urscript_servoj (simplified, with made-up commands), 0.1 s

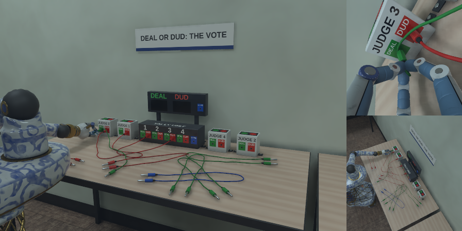R joints -80 108 -73 89 24 -14 -100, 698 259 43, 97 -1 -26, -26 -1 -97, 0, tips 0 -5 144, 8 4 145, -6 3 144. Torso joints 505. Base. Camera -569 -875 489, 88 43 -21, 44 -90 -2
servoj([-1.3894, 1.8795, -1.2663, 1.5540, 0.4167, -0.2442, -1.7471])
rq_move(255)
set_thumb([0.000, -0.005, 0.144])
set_index([0.008, 0.004, 0.145])
set_middle([-0.006, 0.003, 0.144])
set_torso([0.505])
set_base([0.000, 0.000, 0.0000])

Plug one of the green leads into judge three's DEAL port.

servoj([-1.3411, 1.8850, -1.2850, 1.4963, 0.4115, -0.2321, -1.7501])
rq_move(254)
set_thumb([0.000, 0.003, 0.140])
set_index([-0.008, -0.004, 0.136])
set_middle([0.007, -0.004, 0.137])
set_base([0.000, 0.000, 0.0004])
